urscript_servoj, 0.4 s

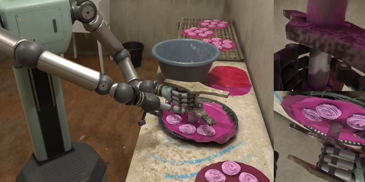R joints 87 -13 -125 45 0 20 -17, 676 307 132, 22 82 -53, -91 -3 -42, 126, tips 0 -75 145, 23 73 147, 0 73 147, -23 73 147. L joints 1 35 -21 97 44 -15 -62, 653 457 133, 91 40 8, -40 92 -1, 26, tips 0 23 144, 23 -21 146, 0 -21 146, -23 -21 146. Torso joints 678. Camera 1435 -361 798, -72 48 -49, 56 82 -2
servoj([1.5264, -0.2256, -2.1756, 0.7863, -0.0055, 0.3534, -0.2927]) # right
rq_move(0) # right
set_thumb([0.000, -0.075, 0.145]) # right
set_index([0.023, 0.073, 0.147]) # right
set_middle([0.000, 0.073, 0.147]) # right
set_ring([-0.023, 0.073, 0.147]) # right
servoj([0.0097, 0.6168, -0.3683, 1.7006, 0.7712, -0.2623, -1.0897]) # left
rq_move(202) # left
set_thumb([0.000, 0.023, 0.144]) # left
set_index([0.023, -0.021, 0.146]) # left
set_middle([0.000, -0.021, 0.146]) # left
set_ring([-0.023, -0.021, 0.146]) # left
set_torso([0.678])

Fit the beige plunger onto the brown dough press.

rq_move(49) # right
set_thumb([0.000, -0.060, 0.145]) # right
set_index([0.023, 0.057, 0.147]) # right
set_middle([0.000, 0.057, 0.147]) # right
set_ring([-0.023, 0.057, 0.147]) # right
servoj([0.0093, 0.6169, -0.3679, 1.7018, 0.7710, -0.2633, -1.0896]) # left
rq_move(197) # left
set_thumb([0.000, 0.024, 0.144]) # left
set_index([0.023, -0.022, 0.146]) # left
set_middle([0.000, -0.022, 0.146]) # left
set_ring([-0.023, -0.022, 0.146]) # left
